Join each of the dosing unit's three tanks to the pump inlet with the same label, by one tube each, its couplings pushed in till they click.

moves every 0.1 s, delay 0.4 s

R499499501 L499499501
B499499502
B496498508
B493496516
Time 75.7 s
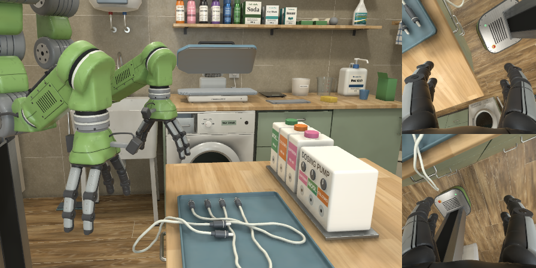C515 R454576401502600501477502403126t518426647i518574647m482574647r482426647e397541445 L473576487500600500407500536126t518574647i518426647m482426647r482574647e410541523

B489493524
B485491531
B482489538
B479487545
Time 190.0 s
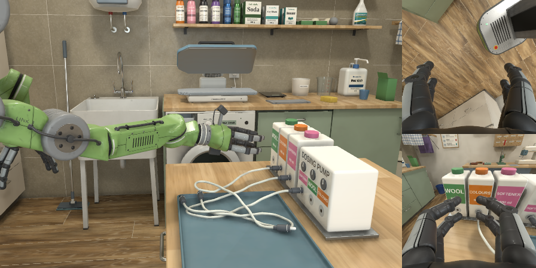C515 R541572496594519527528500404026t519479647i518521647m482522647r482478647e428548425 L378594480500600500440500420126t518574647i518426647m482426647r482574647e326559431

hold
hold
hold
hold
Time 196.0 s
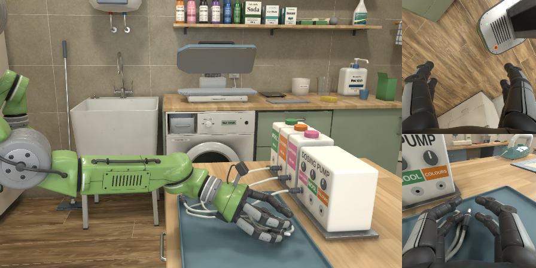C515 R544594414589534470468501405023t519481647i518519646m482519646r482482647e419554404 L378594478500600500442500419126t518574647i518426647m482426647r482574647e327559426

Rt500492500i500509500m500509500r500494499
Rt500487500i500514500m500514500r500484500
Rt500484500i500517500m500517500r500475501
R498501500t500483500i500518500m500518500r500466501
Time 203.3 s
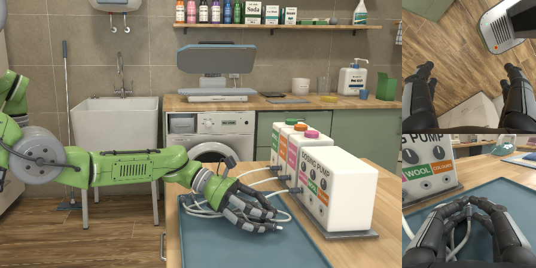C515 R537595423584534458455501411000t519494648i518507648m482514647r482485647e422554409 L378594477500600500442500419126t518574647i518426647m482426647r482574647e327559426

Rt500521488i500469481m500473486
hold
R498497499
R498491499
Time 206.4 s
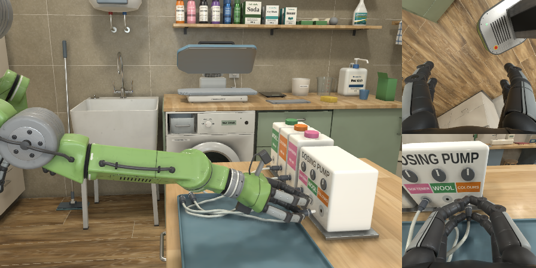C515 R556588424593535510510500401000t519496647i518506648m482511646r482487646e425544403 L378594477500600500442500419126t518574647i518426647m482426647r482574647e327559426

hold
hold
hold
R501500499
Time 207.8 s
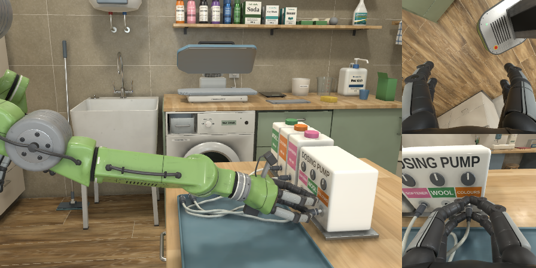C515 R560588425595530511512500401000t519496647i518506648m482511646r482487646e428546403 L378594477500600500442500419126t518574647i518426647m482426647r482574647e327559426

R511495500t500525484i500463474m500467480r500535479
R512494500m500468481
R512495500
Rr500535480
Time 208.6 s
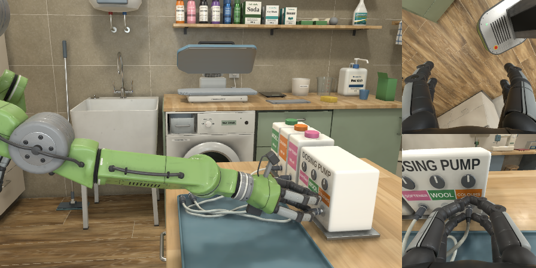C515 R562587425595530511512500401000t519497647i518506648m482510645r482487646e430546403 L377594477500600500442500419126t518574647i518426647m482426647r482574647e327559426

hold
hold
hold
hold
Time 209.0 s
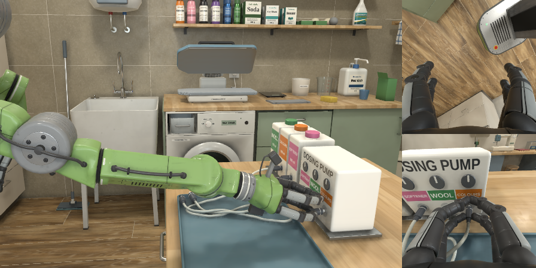C515 R563587425595530511512500401000t519497647i518506648m482511645r482487646e431546403 L377594477500600500442500419126t518574647i518426647m482426647r482574647e327559426

hold
hold
hold
hold
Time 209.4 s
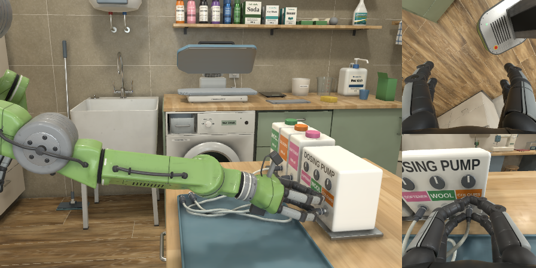C515 R563587425595529511512500401000t519497647i518506648m482511645r482487646e431546403 L378594477500600500442500419126t518574647i518426647m482426647r482574647e327559426

hold
hold
hold
hold
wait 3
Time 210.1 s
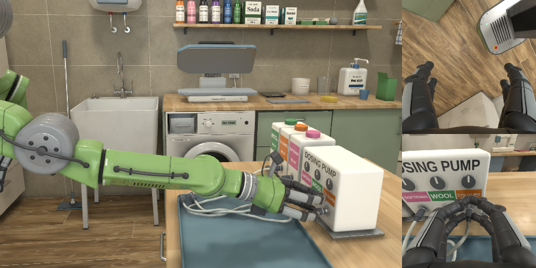C515 R564587425595529511512500401000t519497647i518506648m482511645r482487646e431546403 L378594477500600500442500419126t518574647i518426647m482426647r482574647e327559426

hold
hold
hold
hold
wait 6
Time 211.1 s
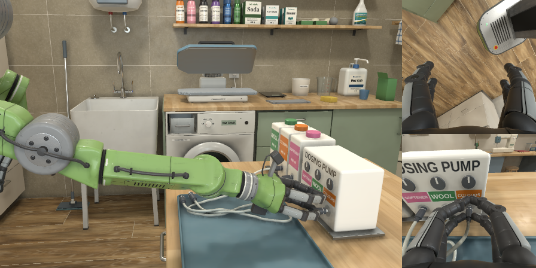C515 R564587425595528511512500401000t519497647i518506648m482511645r482487646e431546403 L378594477500600500442500419126t518574647i518426647m482426647r482574647e327559426

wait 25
R499499498500498498500
R498499497500496497500t500526483i500461472m500465479r500537478
R498499497500497498500m500465478r500537477
R500499498500498499500t500527483i500460471r500538477
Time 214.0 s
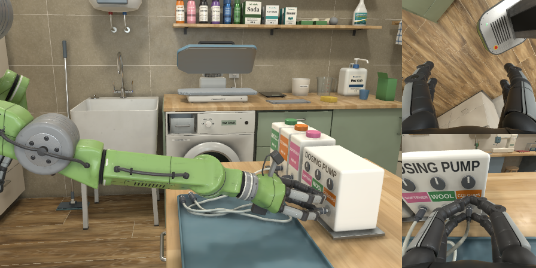C515 R564586425595528511512500401000t519497647i518506648m482511645r482487646e432547403 L378594477500600500442500419126t518574647i518426647m482426647r482574647e327559426

R506498499
R512496500
R512496501
R509497500
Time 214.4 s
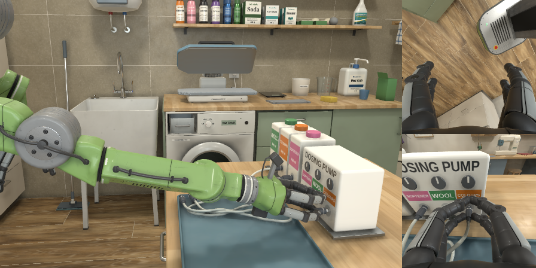C515 R564587425595526515516500401000t519497647i518506648m482510645r482487646e432543403 L378594478500600500442500419126t518574647i518426647m482426647r482574647e327559426

R504499499
R501499499
hold
R501499499
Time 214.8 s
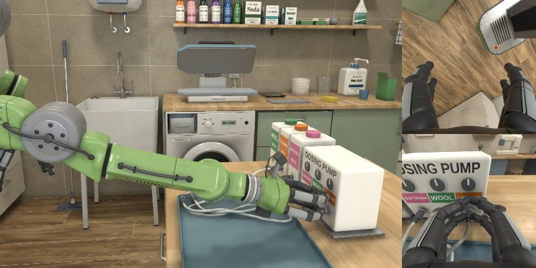C515 R566586425595526516516500401000t519497647i518506648m482510645r482487646e436541403 L377594477500600500442500419126t518574647i518426647m482426647r482574647e327559426

hold
hold
R499499499
R497500498t500526483i500461472m500466479r500537478
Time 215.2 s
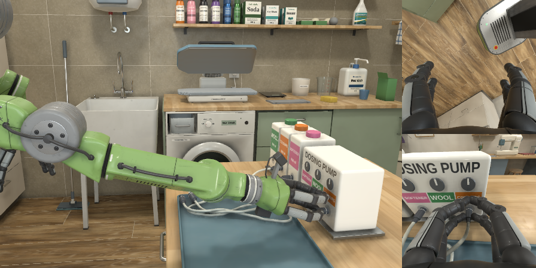C515 R566586425595526516516500401000t519497647i518506648m482510645r482487646e435541403 L378594477500600500442500419126t518574647i518426647m482426647r482574647e327559426

Rt500516489i500472481m500475486r500528485
Rt500497497i500495494m500495497r500508496
R498499499t500484500i500513499m500509501r500494500
Rt500484501i500516500m500511501r500491500
Ri500515502m500511502r500491501
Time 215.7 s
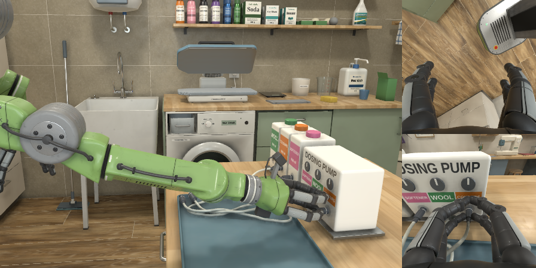C515 R565586425595526516516500401000t519497647i518506648m482510645r482487646e435541403 L378594477500600500442500419126t518574647i518426647m482426647r482574647e327559426

Rm500505501r500495501
Rr500499500
R498498499
R495494499
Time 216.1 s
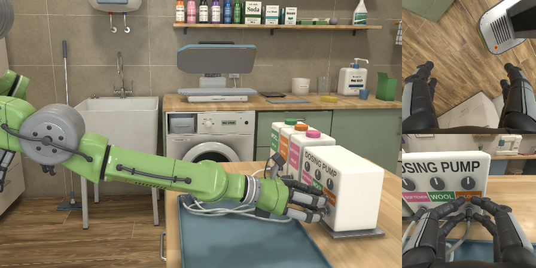C515 R565587425595526516516500401015t519483646i518514646m482517646r482482646e434542403 L378594478500600500442500419126t518574647i518426647m482426647r482574647e327559426

R491490499t500497500i500503500m500502500r500498500
R486485504500496498500t500492500i500508500m500507500r500492500
R483482511501491497500t500489500i500511500m500511500r500489500e493477498
R486486518501486496500e495489497
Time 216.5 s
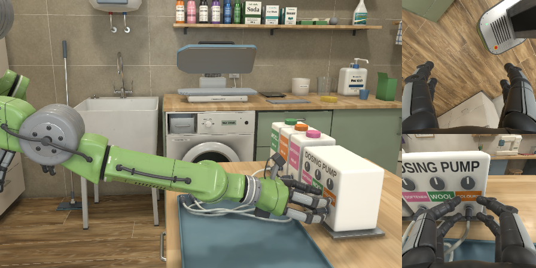C515 R565587425595526516516500401027t519478647i518521647m482522647r482478647e434542403 L378594477500600500442500419126t518574647i518426647m482426647r482574647e327559426

R490495524501483497500e501499498
R490499528501480498500e506501498
R486497533501475498500e507500497
R480495535500472500500e507500497
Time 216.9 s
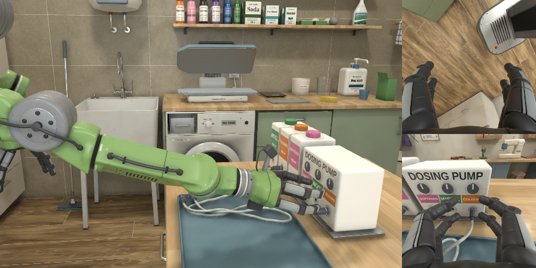C515 R560581427595523521522500402041t519471647i518528647m482528647r482472647e431535402 L378594477500600500442500419126t518574647i518426647m482426647r482574647e327559426

R476494532498472502500e507500497
R471495529497472504500e506500497
R468495525496472504500e506503497
R465495521496471503500e506509497 Le501499500
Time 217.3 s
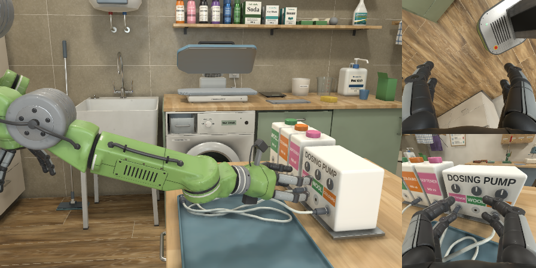C515 R555579440585519548549499413050t519467647i518533647m482533647r482467647e431534401 L378594478500600500442500419126t518574647i518426647m482426647r482574647e327559426

R463495518497471502500
R461495514497471502500
R458494509497471501500
R456495503498471500500
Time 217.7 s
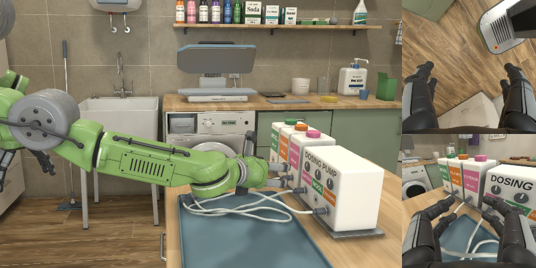C515 R542577454559525577579499439050t519467647i518533647m482533647r482467647e433535400 L378594478500600500442500419126t518574647i518426647m482426647r482574647e327559426

R455494499498471500500
R457494494499472500500
R459495490499473500500
R464499488499475500500
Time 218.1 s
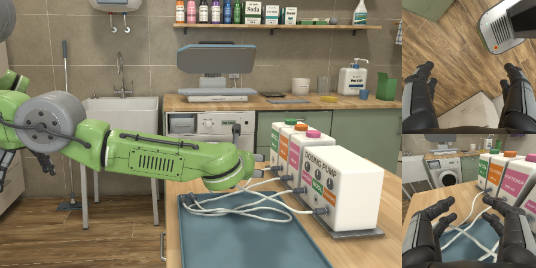C515 R525576461523531592597500476050t519467647i518533647m482534647r482467647e436535400 L378594477500600500442500419126t518574647i518426647m482426647r482574647e327559426

R471507488499480500500
R481513491500486500500
R490513495
R496510498500497500500
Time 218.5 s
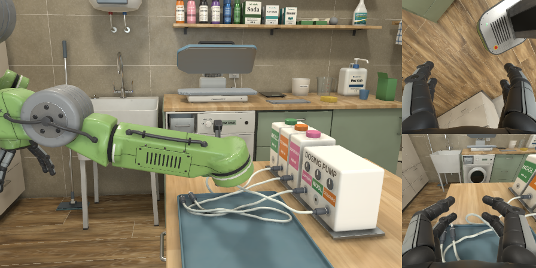C515 R505575458486534593599499515050t519467647i518533647m482534647r482467647e440532399 L378594477500600500442500419126t518574647i518426647m482426647r482574647e327559426

R498505499
R499501499
hold
hold
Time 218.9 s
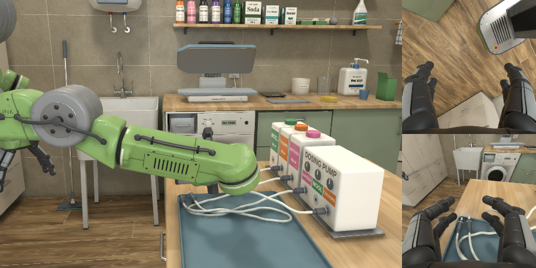C515 R497580455468535588594500534050t519467647i518533647m482534647r482467647e444533399 L378594477500600500442500419126t518574647i518426647m482426647r482574647e327559426

R499504500499500499500t500503500i500497500m500497500r500502500e500505500
R499510500498500499500t500508500i500492500m500492500r500508500e500511501 Le501499500
R500518500497500499500t500512500i500488500m500487500r500512500
R501522500496500498500t500511500i500488500m500488500r500512500
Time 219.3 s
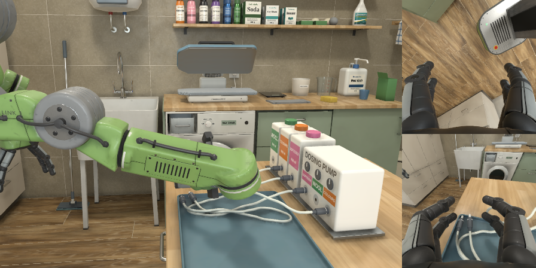C515 R496581455467535588594500535050t519467647i518533647m482534647r482467647e445533399 L378594477500600500442500419126t518574647i518426647m482426647r482574647e327559426

R502520500t500507498i500490497m500489497r500510497
R502514500t500502500i500498500m500498500r500501500
R502508500501500500500t500503499i500496499m500495499r500504499
R502505500502500501500t500511497i500485495m500485495r500514496
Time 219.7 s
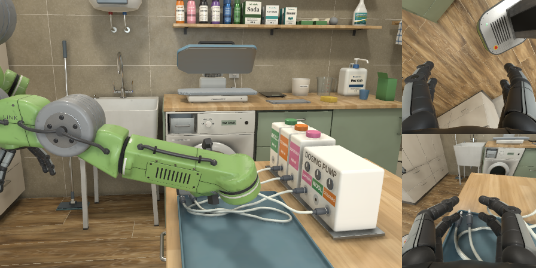C515 R497587455467538586593500536032t519477647i518524647m482524647r482476647e445537399 L378594477500600500442500419126t518574647i518426647m482426647r482574647e327559426

R502502500t500501500i500499500m500499500r500500501
R501500500501501500500t500497502i500505502m500505502
Rt500494502m500508502r500495502
R498500499m500504501r500496501
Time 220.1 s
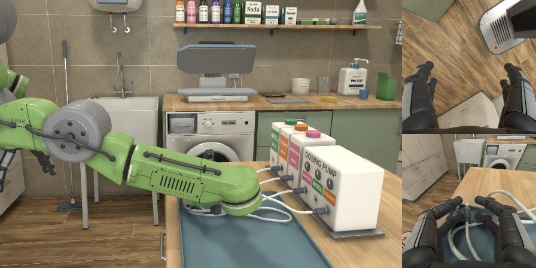C515 R498593455467539586593500536018t519483646i518517646m482516646r482483645e447539399 L378594477500600500442500419126t518574647i518426647m482426647r482574647e327559426

Rr500497501
hold
Re495519501
Re495519501
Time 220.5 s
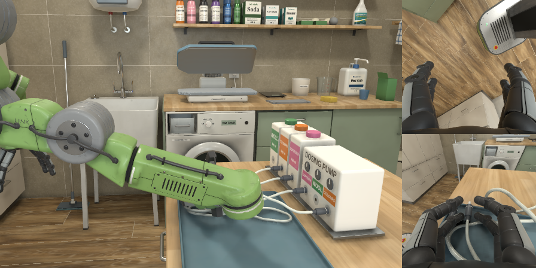C515 R499594455467537587593500536020t519482647i518518646m482518646r482482646e449540399 L378594477500600500442500419126t518574647i518426647m482426647r482574647e327559426

Re495519501
Re495519500
Re495519500
hold
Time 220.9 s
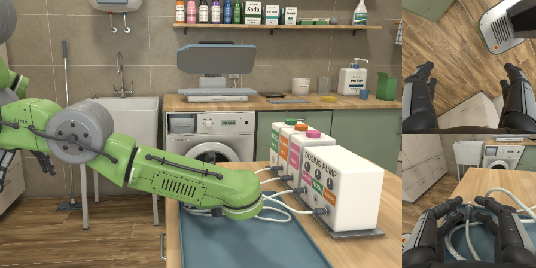C515 R499594455467537587593500536021t519482647i518518647m482519647r482481647e448540399 L378594477500600500442500419126t518574647i518426647m482426647r482574647e327559426

R499499500501502500500r500499500
R498499500502504500500e491506499
R498499501502505500500
R497499501502505500500e489509499
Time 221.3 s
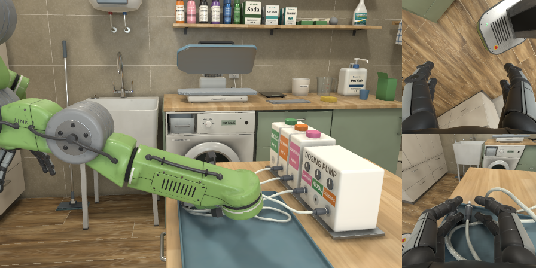C515 R499594455467537587593500536021t519482647i518518647m482519647r482481647e448540399 L378594477500600500442500419126t518574647i518426647m482426647r482574647e327559426

Rr500499500
Rr500499501
hold
Rt500505500i500495500m500495500r500504500
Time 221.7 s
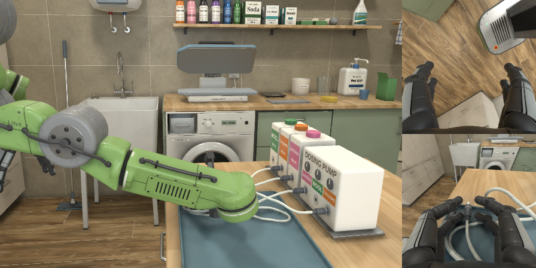C515 R499594456472536589595500530021t519482647i518519647m482519647r482481647e446541399 L378594477500600500442500419126t518574647i518426647m482426647r482574647e327559426

Rr500505500
Rt500505500i500495500m500495500r500505500
Rt500505500i500495500m500495500r500505500
Rt500505500i500495500m500499500r500500499
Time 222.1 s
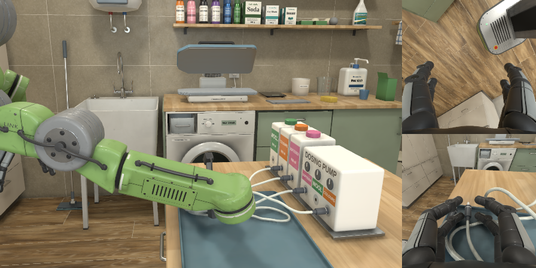C515 R499594456473535590596499529021t519482647i518518647m482519647r482482647e444543399 L378594477500600500442500419126t518574647i518426647m482426647r482574647e327559426

Rt500505500i500495500r500500499
Rt500505500i500495500
Rt500505500i500495500
Rt500505500i500495500
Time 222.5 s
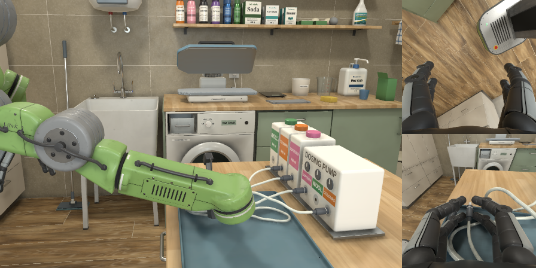C515 R498594456473535590596499529007t519489647i518512647m482514647r482486647e444543399 L378594477500600500442500419126t518574647i518426647m482426647r482574647e327559426

Rt500505499i500494499r500500501
Rt500506499i500493499r500500501
Rt500505498i500492497m500494498r500505499e499505500 Le500499500
Rt500511495i500483492m500484494r500515494
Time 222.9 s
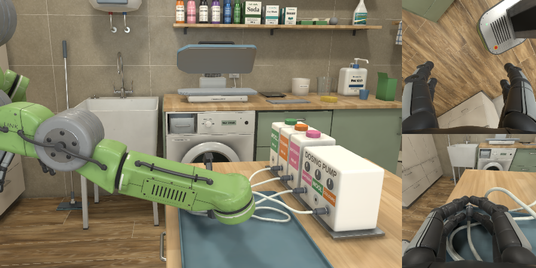C515 R499594456473535590596499529000t519494647i518508647m482515647r482485646e444543399 L378594477500600500442500419126t518574647i518426647m482426647r482574647e327559426

Rt500518490i500473485m500475489r500524489
Rt500521488i500469481m500471485r500528485
Rt500521488i500469481r500528485
hold
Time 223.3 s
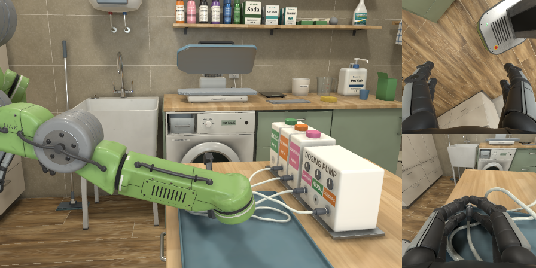C515 R499594456473535590596499529000t519495648i518507648m482514647r482486647e443544399 L378594477500600500442500419126t518574647i518426647m482426647r482574647e327559426

R499496500
R499490500
R500481498500502500500
R502470496500505500500
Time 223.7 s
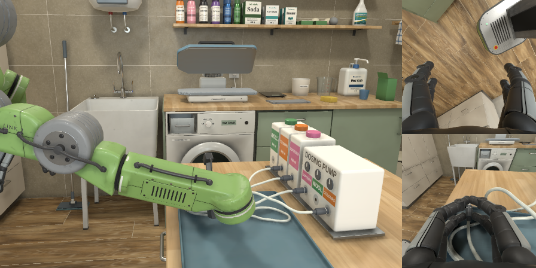C515 R499594456473535590596499529000t519497647i518506648m482512646r482487646e443544399 L378594477500600500442500419126t518574647i518426647m482426647r482574647e327558426

R504468494500509500500
R507474491500514501500
R510480489501517501500
R511483489501518500500
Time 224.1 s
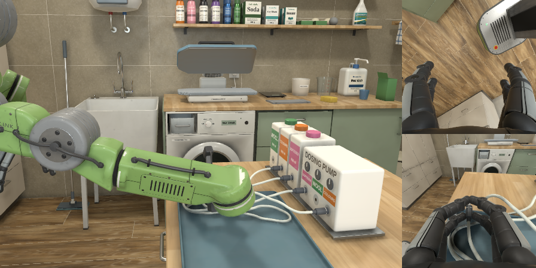C515 R499588456475535590596499527000t519497647i518506648m482512646r482487646e442543399 L378594478500600500442500419126t518574647i518426647m482426647r482574647e327558426

R511486489501519500500
R512488489500519500500
R513490489500518500500
R513491489500518500500
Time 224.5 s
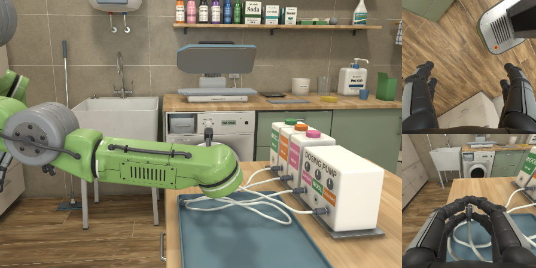C515 R503578452495535593600500506000t519497647i518506648m482512646r482487646e433540397 L378594477500600500442500419126t518574647i518426647m482426647r482574647e327558426

R513494490500519500500
R514496490500519500500
R515497491500519499500
R516499491500519499500
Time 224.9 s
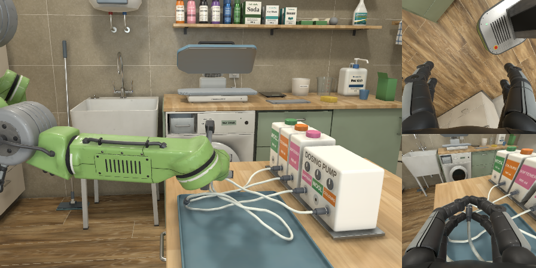C515 R510573448520535591598500478000t519497647i518506648m482512646r482487646e422540397 L378594477500600500442500419126t518574647i518426647m482426647r482574647e327558426

R516500491500519500500
R516500491500519500500
R516501491500519499500
R516502492500519499500
